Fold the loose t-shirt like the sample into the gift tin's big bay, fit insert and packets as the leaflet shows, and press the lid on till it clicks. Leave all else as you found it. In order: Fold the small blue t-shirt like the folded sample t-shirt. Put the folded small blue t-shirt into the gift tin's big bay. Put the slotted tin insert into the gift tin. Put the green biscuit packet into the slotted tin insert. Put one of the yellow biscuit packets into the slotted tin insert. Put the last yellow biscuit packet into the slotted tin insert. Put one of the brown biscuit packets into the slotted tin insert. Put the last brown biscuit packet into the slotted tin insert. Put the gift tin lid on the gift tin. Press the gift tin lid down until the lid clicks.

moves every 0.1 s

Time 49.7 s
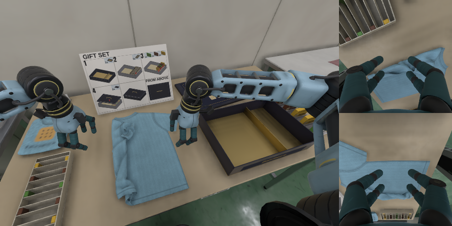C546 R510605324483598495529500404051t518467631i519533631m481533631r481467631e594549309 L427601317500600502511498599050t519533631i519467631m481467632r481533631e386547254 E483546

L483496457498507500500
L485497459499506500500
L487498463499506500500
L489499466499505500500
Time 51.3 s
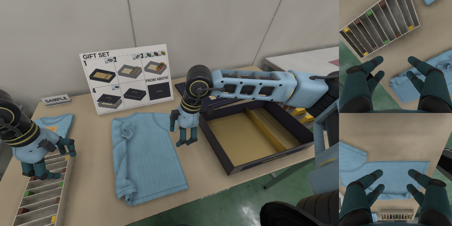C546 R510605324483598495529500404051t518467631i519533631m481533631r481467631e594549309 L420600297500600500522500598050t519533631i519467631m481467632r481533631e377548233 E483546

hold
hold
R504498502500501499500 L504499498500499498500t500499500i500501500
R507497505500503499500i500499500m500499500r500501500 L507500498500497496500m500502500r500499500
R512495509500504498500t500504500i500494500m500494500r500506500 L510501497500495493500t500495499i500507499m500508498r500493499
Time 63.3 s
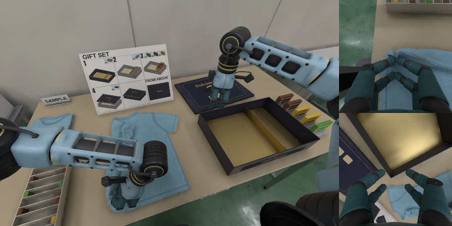C546 R548592357500600500478500403041t519471631i519529631m481529631r481472631e601546302 L463627281444581482471501596000t518509629i519494628m481495628r481504627e420556281 E483546

L513501501495500517500e551492513
L512502501496500516500e548492509
L511503502496500514500e547493506
L510503502497500513500
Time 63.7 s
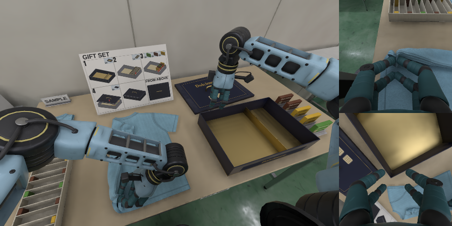C546 R547592357500600500478500403041t519471631i519529631m481529631r481472631e601546303 L466628282430568478471501596000t518509629i519494628m481495628r481504627e437553285 E483546

L509503502497500512500
L508503501497500511500
L507503500497500510500
L506503500497501509500
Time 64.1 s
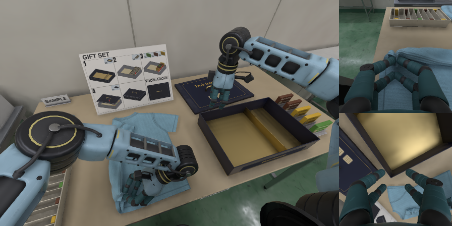C546 R547592357500600500478500403041t519471631i519529631m481529631r481472631e601546303 L469629282422557475470501595000t518509629i519494628m481495628r481504627e447556285 E483546

L505503500498501507500
L503501500
L501500499500500502500
hold
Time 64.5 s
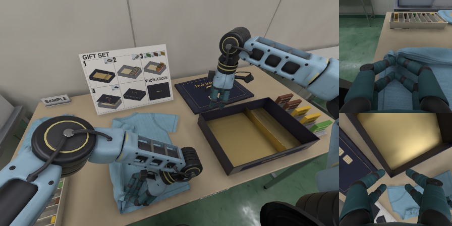C546 R547592357500600500478500403041t519471631i519529631m481529631r481472631e601546303 L470629283419553475471501596000t518509629i519494628m481495628r481504627e451558284 E483546

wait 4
L499500499
hold
hold
L501500500501500498500
L504501501502500495500
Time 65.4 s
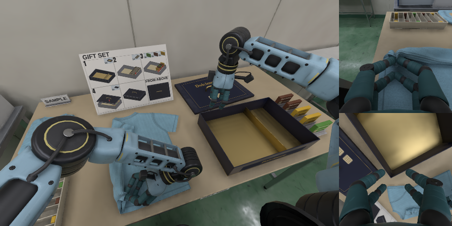C546 R547592357500600500478500403041t519471631i519529631m481529631r481472631e601546303 L470629283419553475471500596000t518509629i519494628m481495628r481504627e451558284 E483546

L507501502502500493500
L508501503503500491500
L508501503503500491500
L507501502503500492500
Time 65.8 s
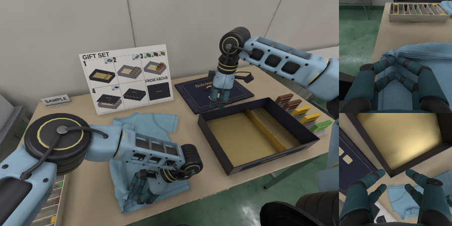C546 R547592357500600500478500403041t519471631i519529631m481529631r481472631e601546303 L473630284425562477471500596000t518509629i519494628m481495628r481504627e450557285 E483546

hold
L502500500
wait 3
Li500533474m500532475r500468475
Lt501483491i500524484m500524484r500477485
Lt501499499i500504497m500503497r500498498
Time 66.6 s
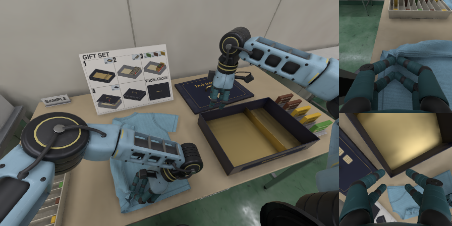C546 R547592357500600500478500403041t519471631i519529631m481529631r481472631e601546303 L474630285427564478471500596000t518509629i519494628m481494628r481504628e449556285 E483546

Lt500510502i500487503m500487503r500514503
Lt500512502i500485503m500485503r500516503
Lt500513503i500483503r500514503
Lt500505502i500491502
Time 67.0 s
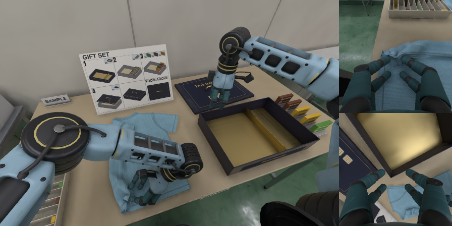C546 R547592357500600500478500403041t519471631i519529631m481529631r481472631e601546303 L474630285427564478471500596025t518521631i519480631m481481631r481518630e449556285 E483546

Lt500501501i500497501
hold
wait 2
L503499500501500497500
L507499501502500494500
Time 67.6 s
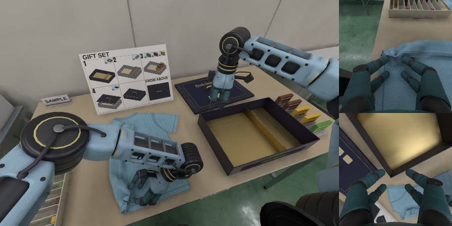C546 R547592357500600500478500403041t519471631i519529631m481529631r481472631e601546303 L475630285428565478471500596026t518521632i519479632m481480631r481520631e449556285 E483546

L511498502503500491500
L513497503504500488500
L515496504504500486500
L517495504505500484500r500501500
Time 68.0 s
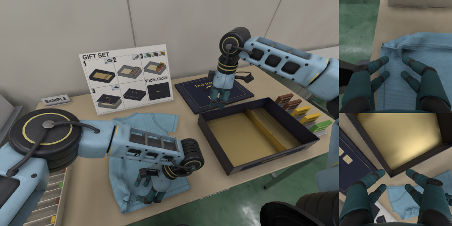C546 R547592357500600500478500403041t519471631i519529631m481529631r481472631e601546303 L480629286437575481471500596026t518521632i519479632m481480631r481520631e447554285 E483546

L518494505504502483500
L518491506504505483500m500499500
L518487506504509482500r500501500
L517484507504511482500t500501499i500499499m500498500r500501500
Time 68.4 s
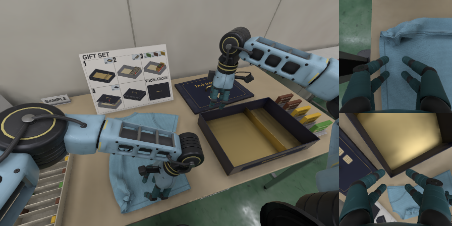C546 R547592357500600500478500403041t519471631i519529631m481529631r481472631e601546303 L486627289452587488477501597026t518521632i519479632m481479631r481521631e443551285 E483546

L513481507504512482500m500499500
L509480508503513483500m500499500r500501500
L505480508501515485500t500501500i500499500r500501500
L501481509500517487500i500499500m500499500r500502500
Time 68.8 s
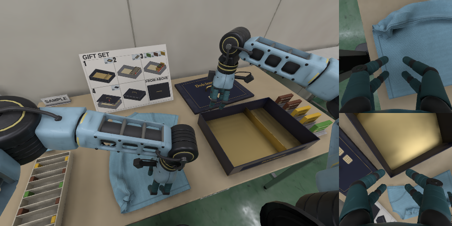C546 R547592357500600500478500403041t519471631i519529631m481529631r481472631e601546303 L490620292469595497493501600028t518522631i519478631m481478631r481522631e435547285 E483546

L499482510499517488500r500501500
L497483512499517489500t500501500i500499500m500499500r500501500
L496484513499517490500m500499500
L496485514499516491500t500501500i500499500r500501500
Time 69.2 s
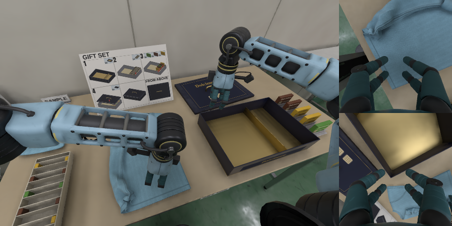C546 R547592357500600500478500403041t519471631i519529631m481529631r481472631e601546303 L490615296481598501513502599030t518523631i519477631m481477631r481523631e427544283 E483546

L496486513499514492500
L495487512500512492500
L496489511500510493500
L496491509500509494500
